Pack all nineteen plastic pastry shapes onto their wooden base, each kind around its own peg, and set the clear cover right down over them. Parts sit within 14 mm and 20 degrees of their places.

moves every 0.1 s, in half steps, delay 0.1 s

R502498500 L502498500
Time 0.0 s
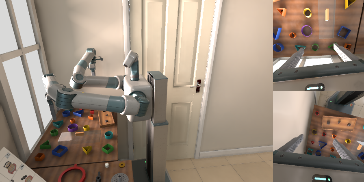C523 R401636625500600500521500402128e392608551 L354662520500600500521500402128e409600455

R502496500 L502496500
R502490500e500496498 L502488500e498494504
R504480500e500486498 L502478500e498484502
R504468500e500474498 L504466500e498472502
R504458500e498466500 L504458500e498464502
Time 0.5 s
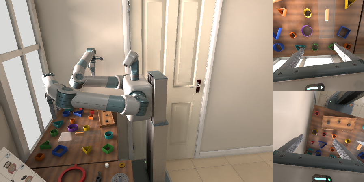C523 R401635625501600500521500402128e392606551 L354660520500600500521500402128e409598455

R502448500e498456500 L504448500e498454504
R502438500e500448500 L502438500e498448504
R502432500e500444500 L502432500e500444506
R502440500e500450500 L502440500e498450504
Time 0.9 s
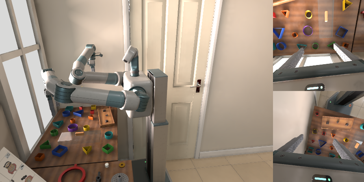C523 R401626625501600500521500402128e392598551 L354652520500600500521500402128e409590455

R502444500e498452500 L502444500e498450504
R502448500e498454500 L502448500e498452502
R502446500e498452500 L502446500e498450504
R504446500e498452500 L504444500e498450504
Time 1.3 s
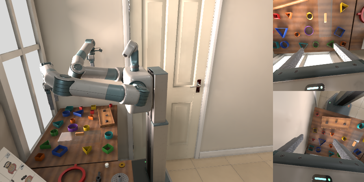C523 R401616625501600500521500402128e392588551 L354642520500600500521500402128e409580455

R504444500e500452500 L504444500e498450504
R504446500e500454500 L504446500e498452504
R502448500e500456500 L502450500e498456504
R502452500e498458500 L502450500e498456504
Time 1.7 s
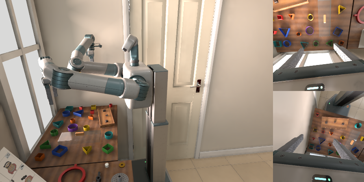C523 R401607625501600500521500402128e392579552 L354632520500600500521500402128e409571455

R502450500e498456500 L502448500e498454504
R504450500e498456498 L502448500e498454502
R504444502e498452500 L502444500e498452504
R504446500e498454500 L504448500e498452502
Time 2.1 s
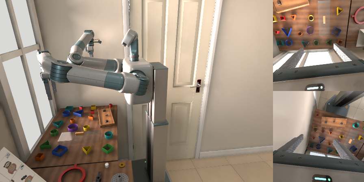C523 R401598625501600500521500402128e392570552 L354623520500600500521500402128e409562455

R502444500e498452500 L504444500e498450504
R502444500e500452498 L504444500e498450504
R502448500e500456498 L502448500e498454504
R504450500e500458498 L502450500e498456504
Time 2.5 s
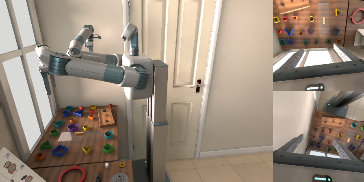C523 R401588625501600500521500402128e392561552 L354614520500600500521500402128e409553455

R504452500e498460500 L502452500e498456504
R504450500e498458500 L502450500e498456504
R504452500e498460500 L504452500e498456502
R504454500e498460498 L504452500e496458502
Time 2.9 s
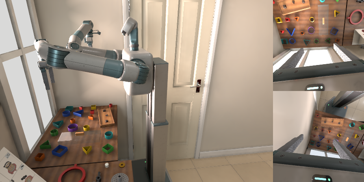C523 R401580625501600500521500402128e392552552 L354606520500600500521500402128e409544455

R502458500e498462496 L504458500e496458502
R502466500e498470496 L502464500e496466502
R502476500 L502476500e498478502
hold
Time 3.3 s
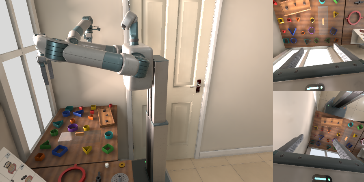C523 R401573625501600500521500402128e392544551 L354598520500600500521500402128e409536455

hold
hold
hold
R508496503500500500460
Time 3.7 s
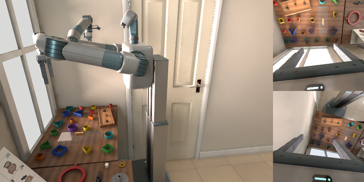C523 R401571625501600500521500402128e392543551 L354597520500600500521500402128e409535455

R521486512506496498460
R540472523512490495460
R564454533521482489460e506484496
R584442536523478484471e506482496
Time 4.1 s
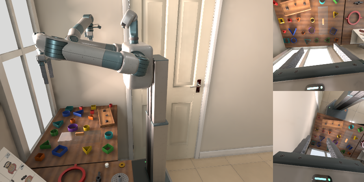C523 R405569627502600504525504403056e392541551 L354597520500600500521500402128e409535455

R598432531525474480500e506486496
R604428525524474476500e506488496
R609426514522474473500e506492494
R610426504518474471500e506492494
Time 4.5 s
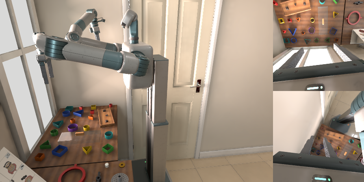C523 R421557632512597520540514409042e394537551 L354597520500600500521500402128e409535455

R611428494514476471500e502494500
R609430488510476473500e493496514
R608432480506476472500e486496527
R608434474502476474500e483490535
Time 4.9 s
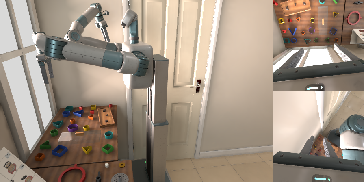C523 R439545631522593530556514418042e395534551 L354597520500600500521500402128e409535455

R606436471496474476500e485476539
R606438471493472481500e491456545
R604438481489470487500e500430556
R597442489488470493500e508418561
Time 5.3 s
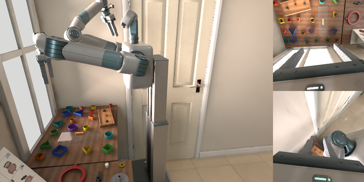C523 R457534626528590533570505428042e393528557 L354597520500600500521500402128e409535455

R568458497490478497500e509438547
R536478501e502472526
R512494501498496498500e495500508
hold
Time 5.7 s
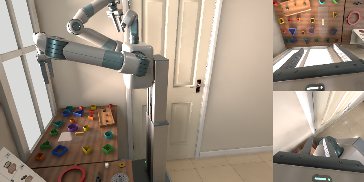C523 R468528625525591532578501438042e395515565 L355597520500600500521500402128e409535455

hold
B500500499
R506498500 B497501492
B492502480
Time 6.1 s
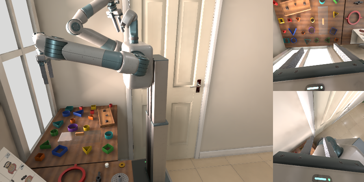C523 R468528625526591532578500438042e395515565 L354597521500600500521500402128e409535455

B486504466
B481506452
B476507441
B473508433
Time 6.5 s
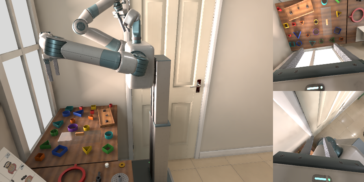C523 R483527629530591529570500429042e403515576 L358597538500600500510500400128e406534464

B472509428
B471510425
B471510426
B473509430
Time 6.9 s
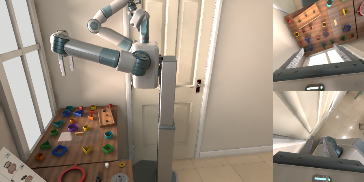C523 R513528631535591522554500416042e422515596 L371597569500600500488500401128e402535486

B476508437
B479506447
B484504459
B490503473
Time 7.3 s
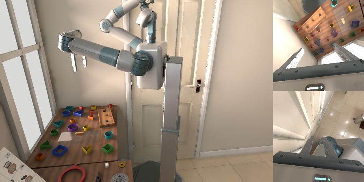C523 R537528628538591516538500408042e442515610 L387597592500600500471500404128e402535507

hold
hold
hold
hold
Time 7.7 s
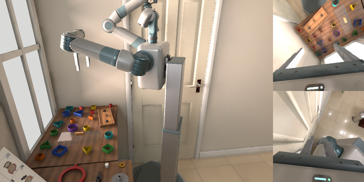C523 R540528627539591514535500406042e447516613 L389597596500600500468500405128e403535512

hold
hold
L519528513502512502500
L530564530502524504500
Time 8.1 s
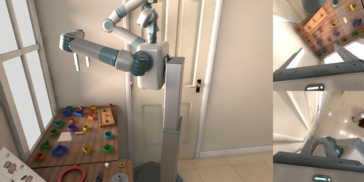C523 R541527627539591514535500406042e448515613 L390597595500600500468500405128e403535511

L541598543502534506500
L546608551503538508500
L552610554505540508500
L554610554505540508460
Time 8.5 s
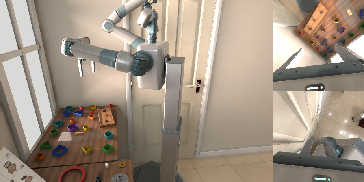C523 R540527627539591514535500406042e448515613 L396613603497600502450500414128e402542516

L556610552506540506460
L554610552506540506460
L554612554508542507460e507566545
L552612554508542507467
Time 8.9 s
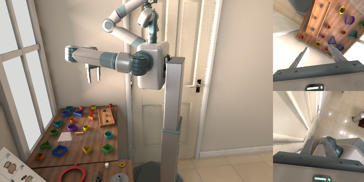C523 R541527627539591514535500406042e448515613 L405633613493600506430499429069e402554524

L554612554508542505500
L554610554510540505500
L554610554510540505500
L554610554510540505500
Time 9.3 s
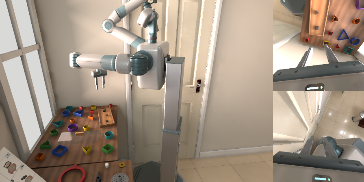C523 R541528627539591514535500406042e447515613 L414653623493599512414500449050e404566532

L554610554510542505500
L554610552510542505500
L552612552510542503500
L549614548510540503500
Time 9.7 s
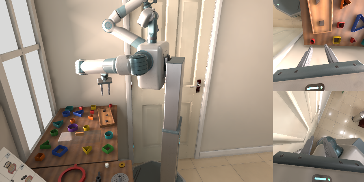C523 R541528627539591514535500406042e448515613 L424673632494598519404500472050e408580540

L539608537510536501500
L528594524508530503500
L515560511506520500500
L508528505
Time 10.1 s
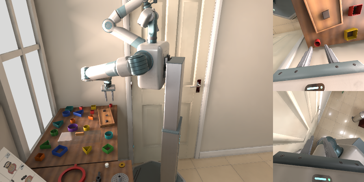C523 R541528627539591514535500406042e447515613 L430692639498597524400500493050e414593545

hold
hold
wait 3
L502496496
hold
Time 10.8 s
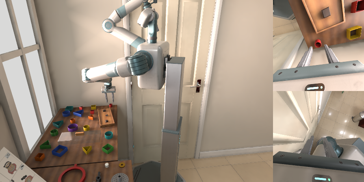C523 R541528627539591514535500406042e447515613 L431694639499597525400500496050e415596546

hold
L502496496
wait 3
L502528504500500502500
L503558510
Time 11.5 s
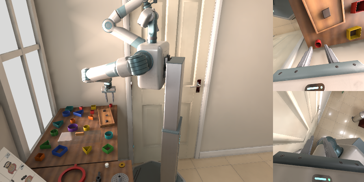C523 R541528627539591514535500406042e447515613 L431694639499597525400500496050e415596545

L505568510
L502552504
L502528500
hold
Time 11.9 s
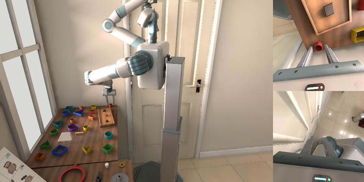C523 R541528627539591514535500406042e447515613 L431704641499597524400500496050e419602548

hold
L502498496500500500478
hold
hold
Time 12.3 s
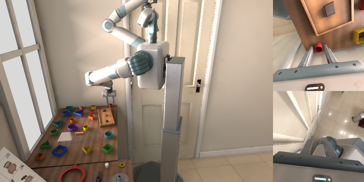C523 R541528627539591514535500406042e447515613 L431705641499597525400500496032e420603548

L500498498
L500492498
L500460498
L500426494500498500500
L502408472500490500500
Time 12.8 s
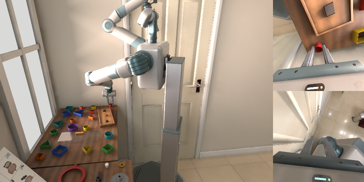C523 R541528627539591514535500406042e447515613 L431704641499597525400500496032e419602548

R502498496 L504414442500484500500
L506438410500478500500
L506462390500476500500
L507484378500474498500
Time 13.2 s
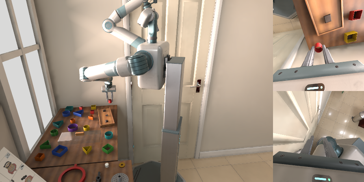C523 R541528628539591514535500406042e447515613 L431689633496597525401499487032e411592541

L507496374498474498500
L509500372498474498500
L509500374498476500500
L509500374498476500500
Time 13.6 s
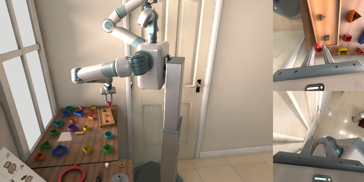C523 R540527627539591514535500406042e447515613 L432687612492597524404499472032e404591524

L509500376498476500500
L509500374498474500500
L507500376500474500500
L507502376500474500500
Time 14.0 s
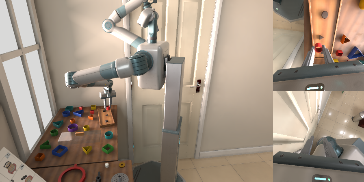C523 R541527627539591514535500406042e447515613 L433687590489597523409499458032e401592507

L506504380500476500500
L507514394498478500500
L506520414498482500500
L506518446498488500500
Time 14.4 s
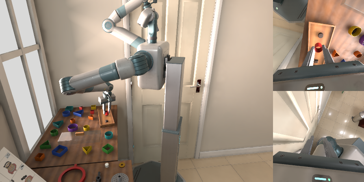C523 R540527627539591514535500406042e447515613 L434688569486597521417500445032e401595488

hold
hold
hold
L502498502
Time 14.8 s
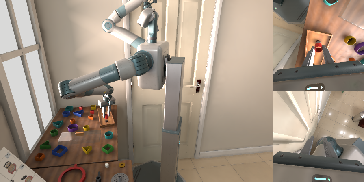C523 R540527627539591514535500406042e447515613 L434691562485597520420499440032e402598482

hold
hold
hold
L502498502
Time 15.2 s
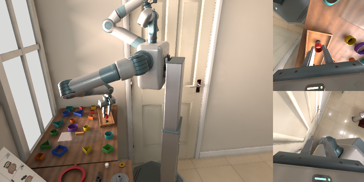C523 R540527627539591514535500406042e447515613 L434691562485597519420499440032e402598482

hold
hold
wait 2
L502496500
L502494500502500498500
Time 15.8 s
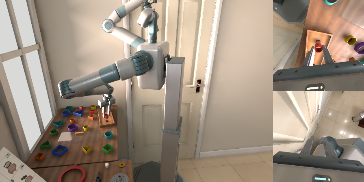C523 R540527627539591514535500406042e447515613 L434691563485597519420499440032e402598482

L502492500
hold
hold
hold
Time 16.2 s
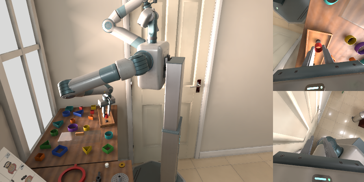C523 R540527627539591514535500406042e447515613 L434690563486597520420501440032e402597481

L502502500
L500506498498500502500
L502516498
L502524498
L502534500
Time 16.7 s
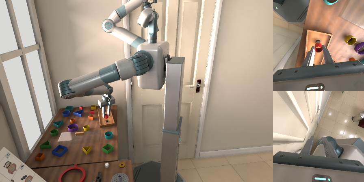C523 R540527627539591514535500406042e447515613 L434691562485597520420500440032e402598482

L502538500
L502534500
L502526500500500500510
L502516500
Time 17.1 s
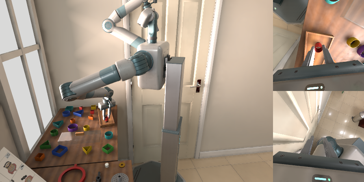C523 R540527627539591514535500406042e447515613 L434697562485597519420499440032e403602482

L504500500
L502466500
L494434502500498500516
L460428503498484498500
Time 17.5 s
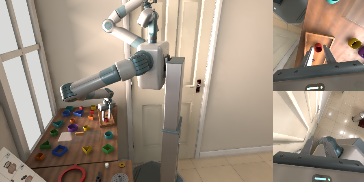C523 R540527627539591514535500406042e447515613 L434698562485597519420500440042e403602482

L419446504494470496500
L387470506492460493500
L371486509491456491500
L367494509491456491500
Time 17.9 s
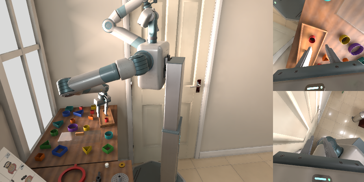C523 R541527627539591514535500406042e447515613 L423688563485598515429500430058e401593480

L369498511493456489500
L371498511495456490500
L371498509495456492500
L371496509495456492500
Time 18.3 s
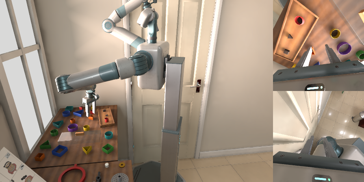C523 R540527627539591514535500406042e447515613 L399688565489599506450500413058e399589482

L373498511497456492500
L371502511497456490500
L377512511499458490500
L397530509499460492500
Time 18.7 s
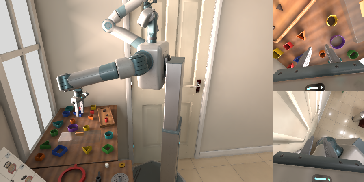C523 R540527627539591514535500406042e447515613 L376688567494600501475500403058e399589489

L423542507498466494500
L458536503500478496500
L484518501500490500500
L498504500
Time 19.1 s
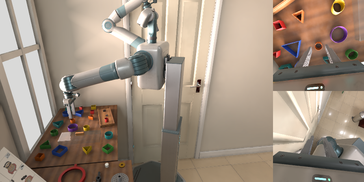C523 R540527627539591514535500406042e448515613 L360694568501600499497499400058e401595500

hold
hold
L504528500
L504554500
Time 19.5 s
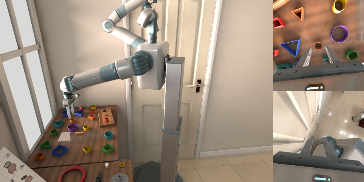C523 R541527627539591514535500406042e448515613 L360695568500600500498500400058e401595501

L504564500
L502550500502500502500
L502528500
hold
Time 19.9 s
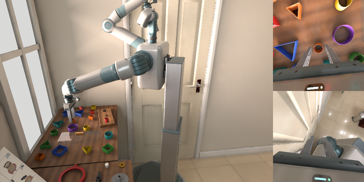C523 R540527627539591514535500406042e448515613 L360704568500600500497500400058e403601504

hold
L504498498500500500478
hold
hold
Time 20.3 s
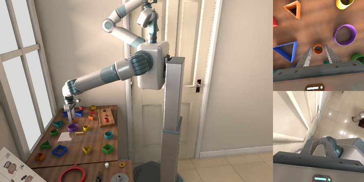C523 R541527627539591514535500406042e448515613 L360706568499600500497500400040e403602504

L502498500
L502492500
L502460500
L508426499
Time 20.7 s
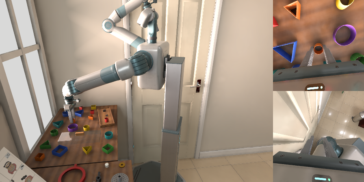C523 R540527627539591514535500406042e448515613 L360706568500600500497500400039e403602504

L532406496
L565410495e479440450
L599436493
L621464491
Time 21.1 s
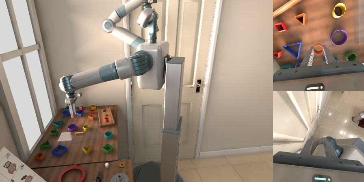C523 R540527627539591514535500406042e448515613 L366691568498600501497501400039e400593496

L635486488
L637496490
L637500490
L639500490
